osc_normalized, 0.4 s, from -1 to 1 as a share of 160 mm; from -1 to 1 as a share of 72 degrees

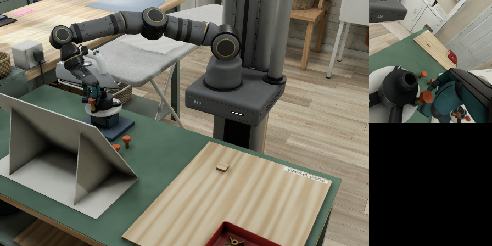R 465 -279 133, 0 0 -100, 19 98 0, 18, tips 12 18 104, 12 60 105, 5 37 62. Base. Camera 1377 570 811, -74 -41 -53, -49 87 1

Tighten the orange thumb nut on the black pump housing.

[0.004, -0.005, 0.004, 0.000, 0.000, -0.003, 0.73, 0.001, 0.026, 0.000, 0.001, -0.032, 0.001, 0.000, 0.000, 0.000, 0.000, 0.000, 0.000]
